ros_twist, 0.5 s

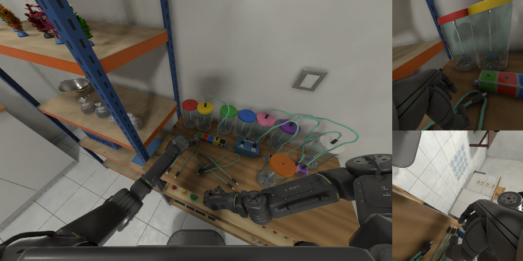R 300 -62 93, 77 26 -58, -48 84 -26, 16, tips 14 20 90, 14 59 91, 6 37 62, -8 34 56, -18 33 50. L 596 40 42, 22 -35 -91, -91 -40 -6, 15, tips 14 -20 90, 14 -59 92, 6 -37 62, -8 -34 55, -18 -33 50. Base. Head 0 49. Camera 132 -1 672, 66 0 -75, 0 -100 0

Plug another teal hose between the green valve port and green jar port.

right_twist: {linear: {x: 0.000, y: 0.000, z: 0.000}, angular: {x: 0.00, y: 0.00, z: 0.00}}
right_gripper: {position: 0.016}
right_thumb: {thumb_x: 0.000, thumb_y: 0.000, thumb_z: 0.000}
right_index: {index_x: 0.000, index_y: 0.000, index_z: 0.000}
right_middle: {middle_x: 0.000, middle_y: 0.000, middle_z: 0.000}
right_ring: {ring_x: 0.000, ring_y: 0.000, ring_z: 0.000}
right_little: {little_x: 0.000, little_y: 0.000, little_z: 0.000}
left_twist: {linear: {x: 0.002, y: 0.000, z: -0.014}, angular: {x: -0.07, y: 0.04, z: 0.09}}
left_gripper: {position: 0.016}
left_thumb: {thumb_x: 0.000, thumb_y: 0.000, thumb_z: 0.000}
left_index: {index_x: 0.000, index_y: 0.000, index_z: 0.000}
left_middle: {middle_x: 0.000, middle_y: 0.000, middle_z: 0.000}
left_ring: {ring_x: 0.000, ring_y: 0.000, ring_z: 0.000}
left_little: {little_x: 0.000, little_y: 0.000, little_z: 0.000}
cmd_vel: {linear: {x: 0.000, y: 0.000}, angular: {z: 0.000}}
head: {pan: 0.00, tilt: 0.00}
